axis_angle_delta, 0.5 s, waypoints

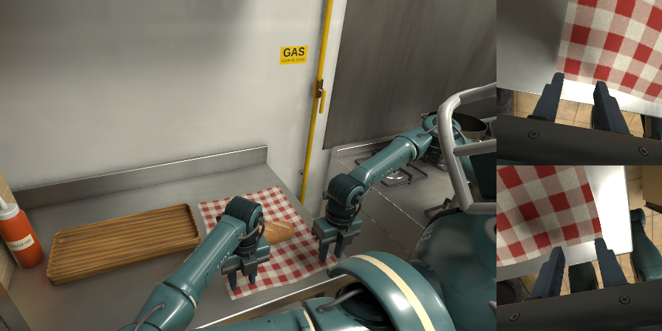R 316 71 43, 0 0 -100, -3 -100 0, 36. L 323 311 41, 1 0 -100, 0 -100 0, 36. Base. Camera -104 479 646, 79 -32 -53, -37 -93 2

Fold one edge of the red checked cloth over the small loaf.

right position: 0.1 0.0 -2.9; rotation: 0.65 -0.57 0.50 0.1
left position: -0.2 0.1 -2.9; rotation: -0.01 -0.04 -1.00 1.1
base: 0.0 0.0 0.0
